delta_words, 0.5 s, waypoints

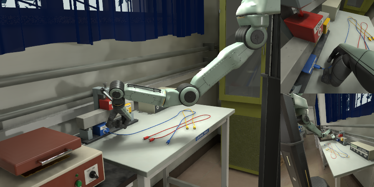R -172 482 1348, -48 87 4, 62 31 72, 13, tips 22 34 129, 23 80 131, 8 52 89, -13 48 79. Base. Camera 1387, -1 22 98, 100 6 0

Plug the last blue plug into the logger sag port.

R right 56 up 17 near 24 tipaway 14 ccw 30 open 1t500499500i500501500m500501500r500500500
